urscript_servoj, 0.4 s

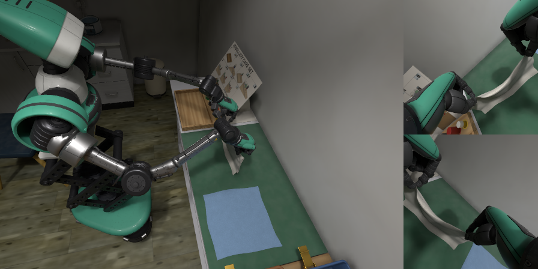R joints 60 29 -26 74 38 -77 6, 677 -259 145, 1 -1 -100, 99 15 1, 0, tips 14 38 126, 17 50 125, 6 45 63, -10 43 56, -22 42 51. L joints 84 -6 -64 47 38 -70 41, 675 -83 149, 0 0 -100, -99 14 0, 0, tips 16 -40 124, 17 -54 125, 7 -45 62, -10 -43 56, -22 -42 51. Torso joints 241. Base. Camera 373 -729 863, 18 62 -76, 98 -22 5
servoj([1.0509, 0.4994, -0.4555, 1.2894, 0.6579, -1.3503, 0.1053]) # right
rq_move(255) # right
set_thumb([0.014, 0.038, 0.126]) # right
set_index([0.017, 0.050, 0.125]) # right
set_middle([0.006, 0.045, 0.063]) # right
set_ring([-0.010, 0.043, 0.056]) # right
set_little([-0.022, 0.042, 0.051]) # right
servoj([1.4637, -0.0964, -1.1184, 0.8131, 0.6595, -1.2265, 0.7092]) # left
rq_move(255) # left
set_thumb([0.016, -0.040, 0.124]) # left
set_index([0.017, -0.054, 0.125]) # left
set_middle([0.007, -0.045, 0.062]) # left
set_ring([-0.010, -0.043, 0.056]) # left
set_little([-0.022, -0.042, 0.051]) # left
set_torso([0.241])
set_base([0.000, 0.000, 0.0000])

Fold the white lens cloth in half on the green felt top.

servoj([0.9808, 0.5467, -0.4331, 1.4204, 0.6683, -1.3883, 0.1473]) # right
set_thumb([0.016, 0.057, 0.120]) # right
set_index([0.020, 0.035, 0.119]) # right
set_ring([-0.011, 0.044, 0.056]) # right
set_little([-0.021, 0.042, 0.051]) # right
servoj([1.4977, 0.0059, -1.2686, 0.9992, 0.7647, -1.2537, 0.8417]) # left
set_thumb([0.017, -0.051, 0.120]) # left
set_index([0.018, -0.044, 0.121]) # left
set_middle([0.007, -0.045, 0.063]) # left
set_little([-0.021, -0.041, 0.051]) # left
set_base([0.000, 0.000, 0.0002])
